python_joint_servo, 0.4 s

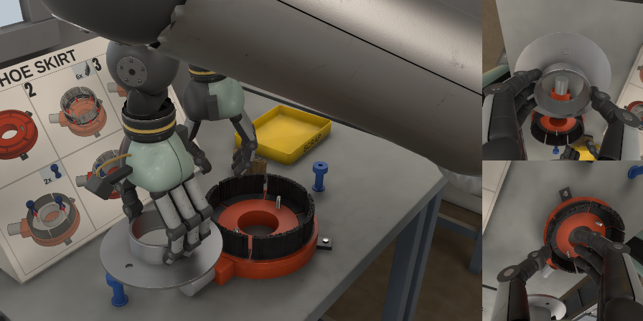R joints 114 1 -114 87 -69 31 -37, 502 29 130, -10 -2 -99, -85 -52 10, 34, tips 0 -26 145, 23 25 147, 0 25 147, -23 25 146. L joints 129 41 -128 118 -67 20 -29, 476 230 144, 0 -1 -100, 98 -19 0, 74, tips 0 47 145, 23 -38 147, 0 -45 147, -23 -40 147. Torso joints 730. Base. Camera 121 671 593, 40 -75 -53, -88 -48 0
right.servo_j([1.997, 0.025, -1.997, 1.518, -1.212, 0.542, -0.650])
right.gripper.move(0.034)
right.move_thumb(0.000, -0.026, 0.145)
right.move_index(0.023, 0.025, 0.147)
right.move_middle(0.000, 0.025, 0.147)
right.move_ring(-0.023, 0.025, 0.146)
left.servo_j([2.248, 0.711, -2.241, 2.060, -1.164, 0.342, -0.510])
left.gripper.move(0.074)
left.move_thumb(0.000, 0.047, 0.145)
left.move_index(0.023, -0.038, 0.147)
left.move_middle(0.000, -0.045, 0.147)
left.move_ring(-0.023, -0.040, 0.147)
torso.move(0.730)
base.move(0.000, 0.000, 0.000)

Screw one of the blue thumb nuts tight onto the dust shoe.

right.servo_j([2.094, 0.275, -2.053, 1.919, -1.113, 0.423, -1.246])
right.move_ring(-0.023, 0.024, 0.146)
left.servo_j([2.186, 0.508, -2.116, 2.079, -1.115, 0.360, -0.255])
left.gripper.move(0.059)
left.move_thumb(0.000, 0.033, 0.144)
left.move_index(0.023, -0.034, 0.146)
left.move_middle(0.000, -0.034, 0.147)
left.move_ring(-0.023, -0.033, 0.146)
